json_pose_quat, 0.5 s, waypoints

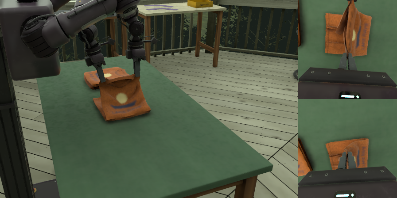R 473 -28 153, 0 -7 -100, 1 -100 7, 5. L 310 -32 153, 21 -7 -98, 2 -100 7, 5. Base. Camera 28 -1281 664, 34 84 -43, 93 -37 0
{"right": {"position": [0.473, -0.028, 0.153], "rotation": [0.033, 0.999, 0.007, 0.000], "gripper": 0.005}, "left": {"position": [0.310, -0.032, 0.153], "rotation": [0.034, 0.994, 0.012, 0.103], "gripper": 0.005}, "base": [0.000, 0.000, 0.000]}

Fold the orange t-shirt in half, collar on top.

{"right": {"position": [0.472, -0.020, 0.143], "rotation": [0.047, 0.999, 0.009, -0.001]}, "left": {"position": [0.308, -0.025, 0.144], "rotation": [0.048, 0.993, 0.013, 0.103], "gripper": 0.000}}
